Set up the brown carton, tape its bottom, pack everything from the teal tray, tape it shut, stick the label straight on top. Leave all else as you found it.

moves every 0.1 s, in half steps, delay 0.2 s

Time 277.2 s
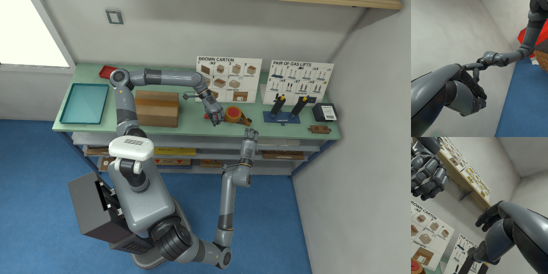C560 R572736371529547583515412544046t517515623i526578625m506578625r485578621e530775249 L534733393525589462450545574000t516459623i524448625m506450624r487449621e423698429

B488501425
B489501427
R499498501 B490501430
B490501434
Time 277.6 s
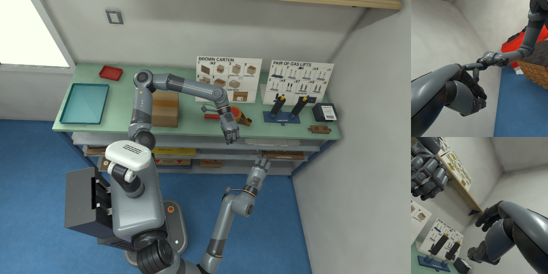C560 R579736337548547574525412540046t517515623i526578625m506578625r485578621e510775228 L548733367515589457469545583000t516459623i524448625m506450624r487449621e448698428

B490501438
R499500501 B491501443
L499498501 B492501447
B493501452
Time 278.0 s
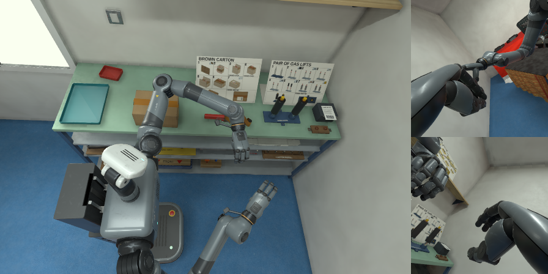C560 R580736312559547565531412535046t517515623i526578625m506578625r485578621e491775215 L554733347508589455483545588000t516459623i524448625m506450624r487449621e469698423

B494501457
B494501462
R499500501 L499500501 B495501467
B496501473
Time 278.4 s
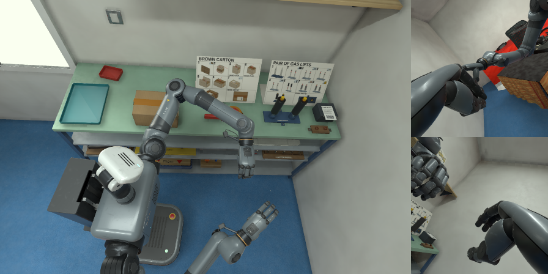C560 R578736292568547557536412530046t517515623i526578625m506578625r485578621e475775208 L557733330502589455495545589000t516459623i524448625m506450624r487449621e482698417

R500498503 B497501479
B498501485
L500500503 B499501490
L500500503
